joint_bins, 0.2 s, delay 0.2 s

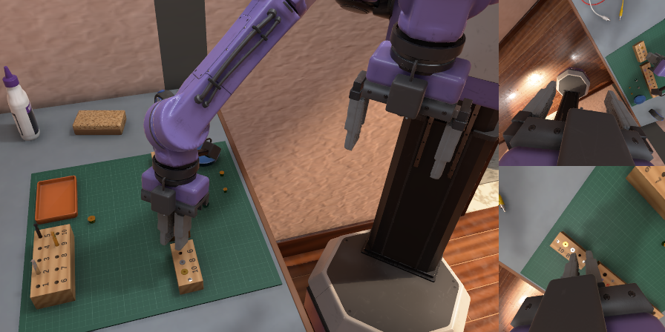R joints 122 -6 -23 77 51 -48 -26, 628 -336 65, 21 2 -98, 9 -100 0, 17. L joints 136 -14 39 49 16 -107 73, 547 -43 318, 0 0 -100, 0 -100 0, 94. Torso joints 762. Camera 1012 7 675, -66 -35 -67, -48 88 1

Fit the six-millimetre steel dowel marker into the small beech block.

132 135 126 142 128 140 119 46 128 128 128 128 128 128 128 255 128
